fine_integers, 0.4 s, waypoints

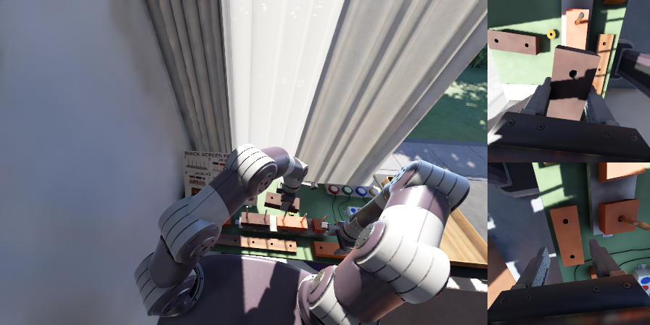R 293 -359 115, 0 1 -100, 100 4 0, 68. L 405 -128 224, 0 0 -100, -99 13 0, 55. Base. Camera 21 5 888, 66 8 -74, 12 -99 0
29260,-35900,11450,-21668,-22639,-122,6758,40500,-12787,22380,20713,-23605,30,5470,0,0,0

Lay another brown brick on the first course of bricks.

29137,-35766,7057,-21705,-22692,-102,6758,38670,-11210,21381,22403,-22066,-86,4440,10,-5,3
